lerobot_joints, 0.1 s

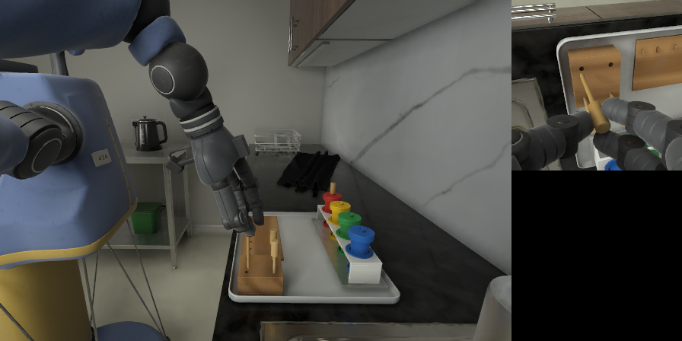R joints 150 79 -123 138 -81 13 74, 554 -411 1013, 37 16 -92, 20 95 24, 2, tips 0 -14 176, 15 14 179, -15 8 177. Torso joints 530. Base. Camera 525 -839 1219, 9 96 -26, 100 -9 1
{"j1.pos": 150.2, "j2.pos": 79.3, "j3.pos": -122.6, "j4.pos": 137.7, "j5.pos": -81.2, "j6.pos": 12.9, "j7.pos": 73.7, "grip.pos": 1, "thumb_x.pos": 0.0, "thumb_y.pos": -13.7, "thumb_z.pos": 176.5, "index_x.pos": 15.2, "index_y.pos": 14.0, "index_z.pos": 179.1, "middle_x.pos": -15.2, "middle_y.pos": 7.9, "middle_z.pos": 177.0, "t1.pos": 529.7, "forward.pos": 0.0, "left.pos": 0.0, "turn_left.pos": 0.0}

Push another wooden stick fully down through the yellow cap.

{"j1.pos": 151.0, "j2.pos": 75.0, "j3.pos": -120.3, "j4.pos": 134.7, "j5.pos": -81.4, "j6.pos": 16.7, "j7.pos": 74.8, "grip.pos": 0, "thumb_x.pos": 0.0, "thumb_y.pos": -8.7, "thumb_z.pos": 174.7, "index_x.pos": 15.2, "index_y.pos": 6.9, "index_z.pos": 176.8, "middle_x.pos": -15.2, "middle_y.pos": 7.9, "middle_z.pos": 177.3, "t1.pos": 529.9, "forward.pos": 0.0, "left.pos": 0.0, "turn_left.pos": 0.0}
